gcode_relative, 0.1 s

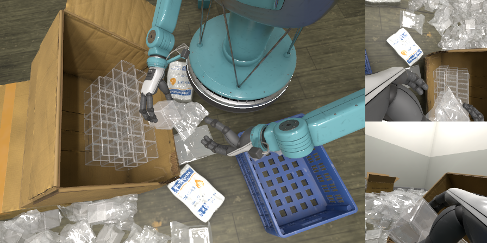R 447 -67 391, 36 57 -74, 92 -8 39, 69, tips 15 4 125, 21 87 126, 4 88 125. L 438 94 439, 3 -99 -16, -31 -16 94, 75, tips 15 -2 124, 22 -92 125, 4 -92 125. Camera 626 168 1030, -27 -24 -93, -57 82 -4

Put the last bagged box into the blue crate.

T1 G91 G1 X0.0 Y0.0 Z0.0 A0.0 B0.0 C0.0 S54.5
T2 G91 G1 X0.5 Y-9.4 Z-2.2 A0.0 B0.0 C0.0 S64.7
